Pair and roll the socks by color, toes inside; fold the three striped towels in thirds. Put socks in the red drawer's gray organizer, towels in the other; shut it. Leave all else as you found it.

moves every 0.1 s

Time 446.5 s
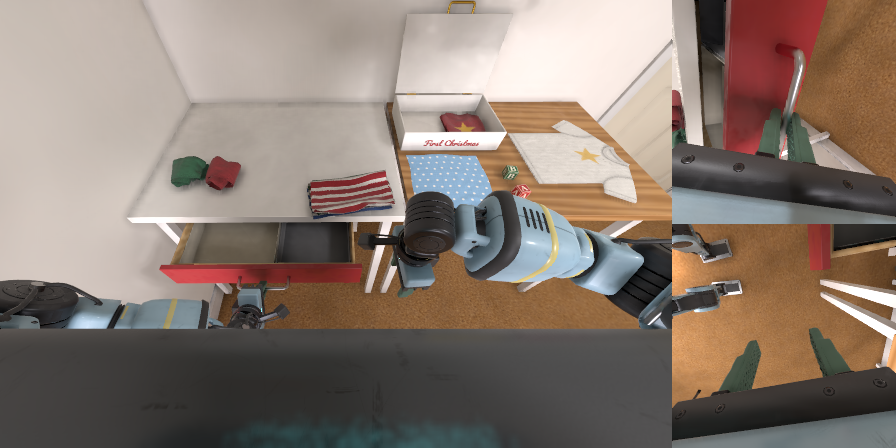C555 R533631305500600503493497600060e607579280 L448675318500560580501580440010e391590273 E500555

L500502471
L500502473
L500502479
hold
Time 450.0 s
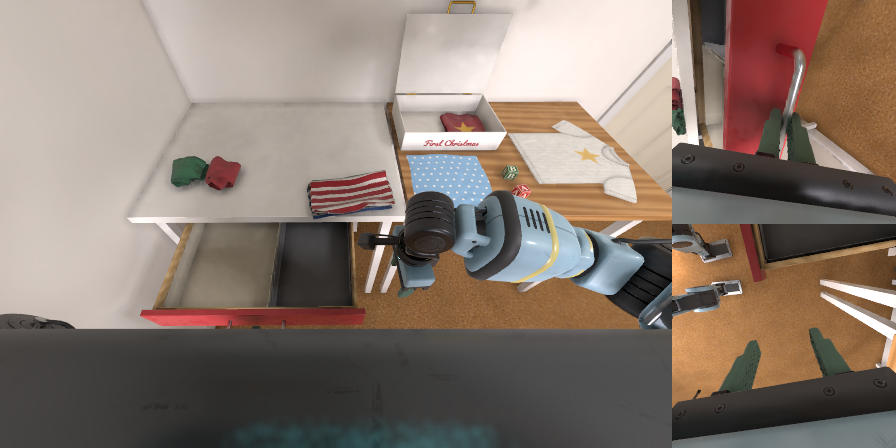C555 R533631305500600503493497600060e607579280 L448674288500560580501580440010e388597262 E500555

L500503486
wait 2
L500503494
L500503498
L500502499
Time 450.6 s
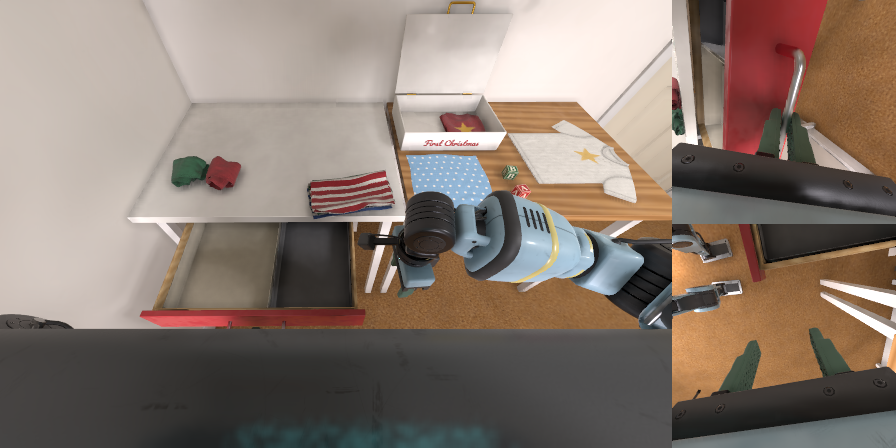C555 R533631305500600503493497600060e607579281 L448674288500561580501580439010e388597263 E500555

hold
L500502499
hold
L500502499499501501526
hold
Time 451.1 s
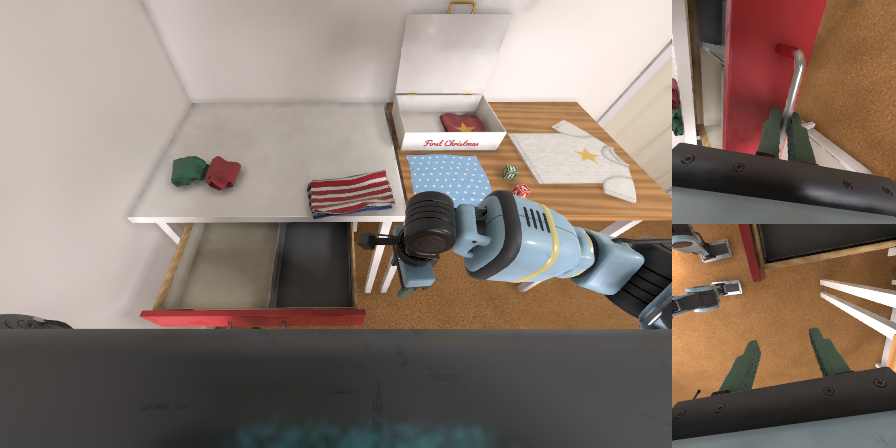C555 R533631305500600503493497600060e607579281 L448675288501561579501579439016e388596263 E500555

L500502500
hold
L500499499
L500494493
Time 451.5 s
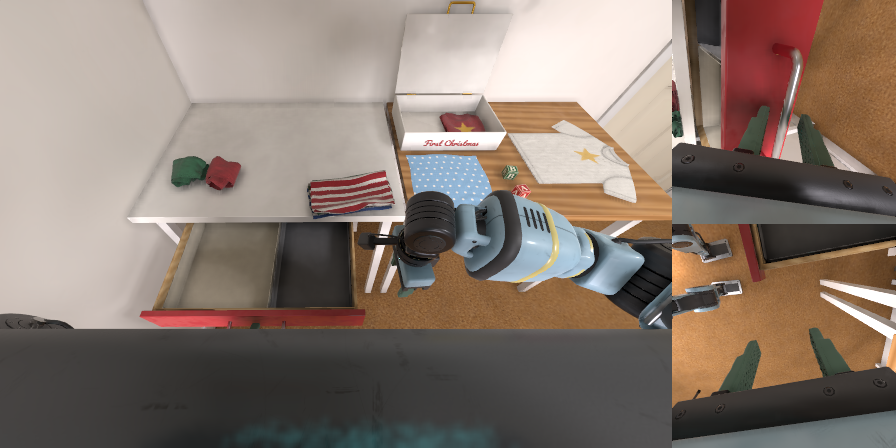C555 R533631305500600503493497600060e607579281 L448675288501562579500579438036e388596263 E500555

L500490486
L500488481
L500486482e491502486
L500482490e490499488
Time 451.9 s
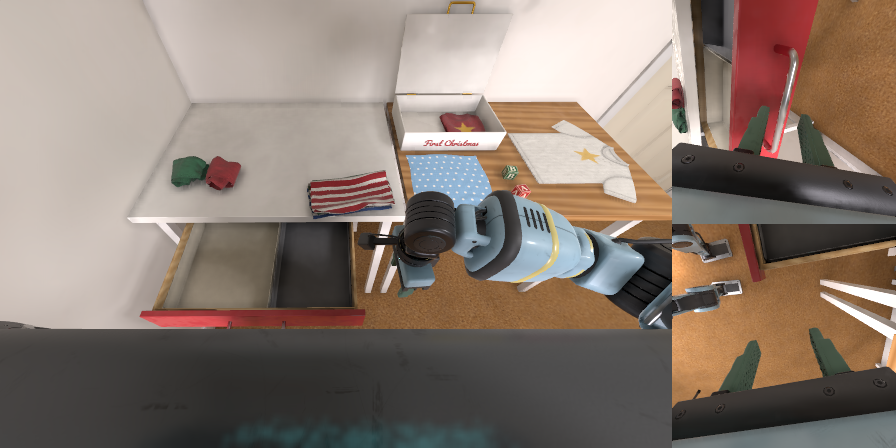C555 R533631305500600503493497600060e607579281 L448669281501562579500579438036e385596259 E500555

L500479496e491495495
L500477500e493492500
L500477499e493492501
L500476499e493492501
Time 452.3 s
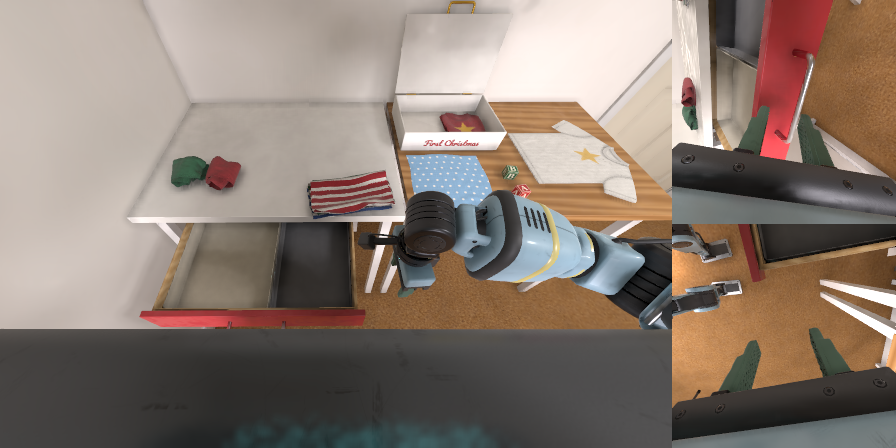C555 R533631305500600503493497600060e607579281 L448661280501562579500579438036e381593258 E500555

L500477500e493492501
L498480507496500500500e491487505
L497482515492500500500e489481509
L497482518490500500500e489478510
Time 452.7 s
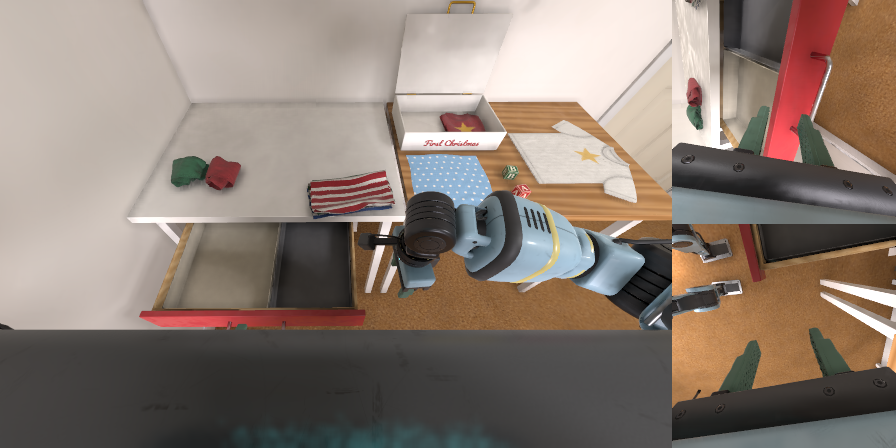C555 R533631304500600503493497600060e607579281 L447650282501566575499575434036e377587260 E500555

L497482519490500500500e490477510
L497483518489499500500e491477510
L497482518489499500500e492476510
L497481518490500500500
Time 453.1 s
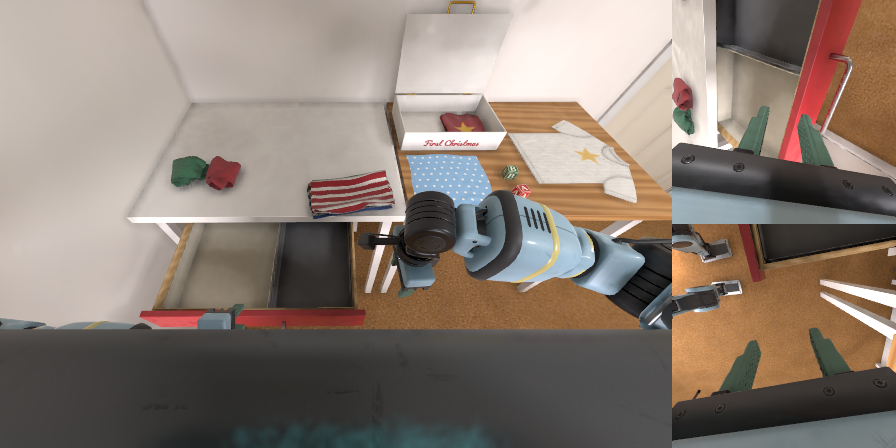C555 R533631305500600503493497600060e607579281 L446643290500577563500563423036e373578264 E500555

L497482518490500500500
L497482518489500500500
L497482518489500500500
L497482517489500500500
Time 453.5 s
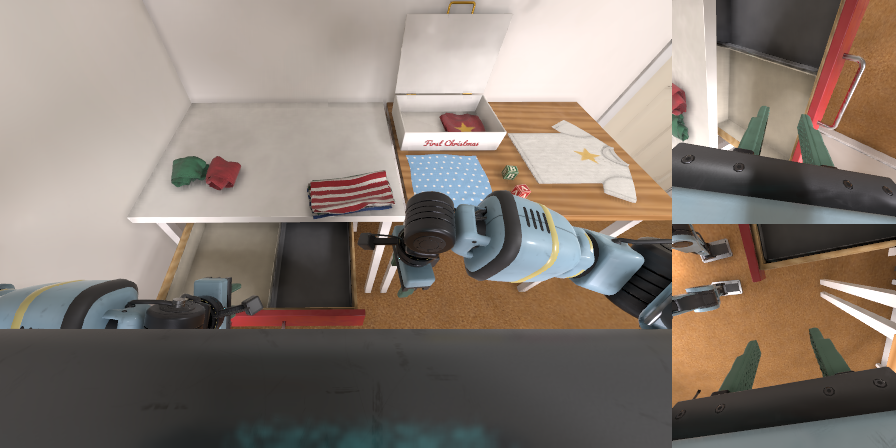C555 R533631305500600503493497600060e607579281 L445635298500586551499551414036e371568268 E500555

L497483516490499500500
L498489510494499500500
hold
L500500500
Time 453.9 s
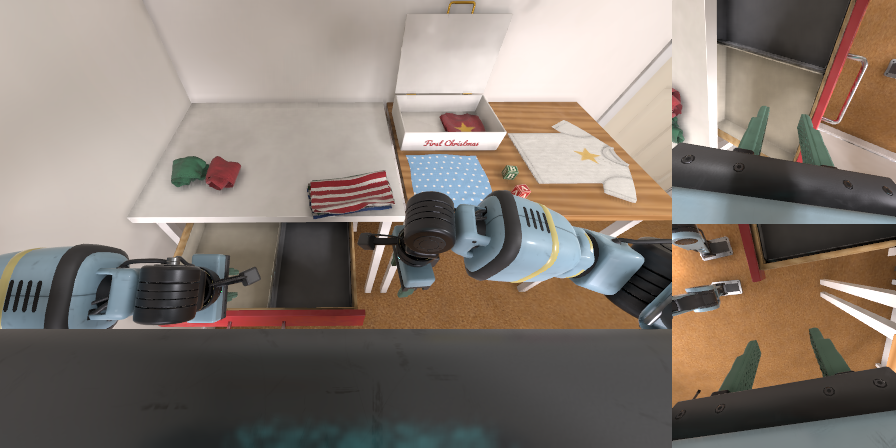C555 R533631305500600503493497600060e607579281 L444630302500591542500542409036e370562270 E500555

hold
B501500499
B505503491
B513509476
B522514460
